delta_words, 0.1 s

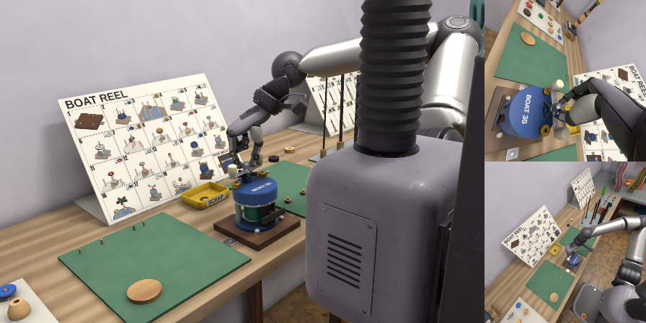R -8 293 781, 1 100 1, -99 1 -12, 4, tips 13 27 104, 14 51 105, 6 38 52, -8 36 47. Base. Camera 429, -2 35 94, 100 5 0

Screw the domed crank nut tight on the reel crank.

R left 1 up 1 near 1 cw 25 close 4t502510497i501490497m500500500r500500500 B500500500
